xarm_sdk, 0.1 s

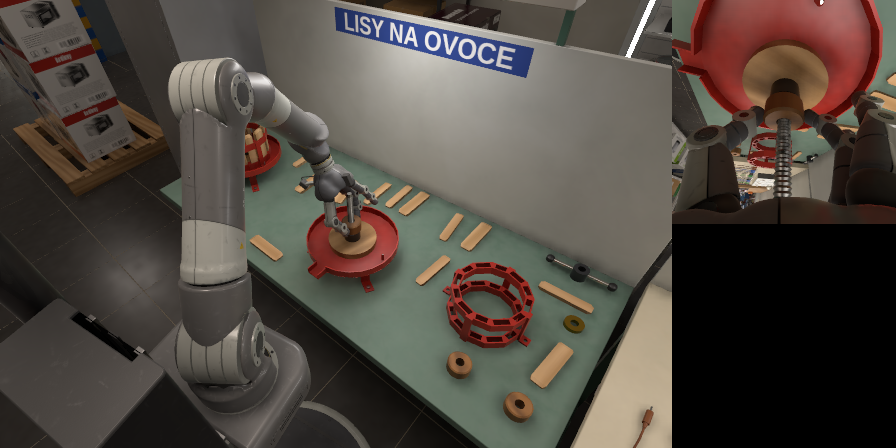R 578 61 148, 1 -37 -93, 100 4 0, 50, tips 0 -38 176, 30 96 176, 0 35 178, -30 98 175. Base. Camera -100 -361 926, 59 41 -70, 51 -86 -7
arm.set_servo_cartesian([578.5, 60.9, 148.1, -179.8, 22.0, 92.4])
arm.set_gripper_position(279)
arm.move_thumb(0.0, -37.9, 175.5)
arm.move_index(30.3, 96.1, 176.0)
arm.move_middle(0.0, 35.4, 177.8)
arm.move_ring(-30.3, 98.2, 175.4)
base.move(0.0, 0.0, 0.0)

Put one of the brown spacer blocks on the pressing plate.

arm.set_servo_cartesian([578.6, 61.0, 144.0, -180.0, 21.9, 92.4])
arm.set_gripper_position(197)
arm.move_thumb(0.0, -30.1, 174.1)
arm.move_index(30.3, 95.7, 176.2)
arm.move_middle(0.0, 22.0, 174.5)
arm.move_ring(-30.3, 98.1, 175.5)
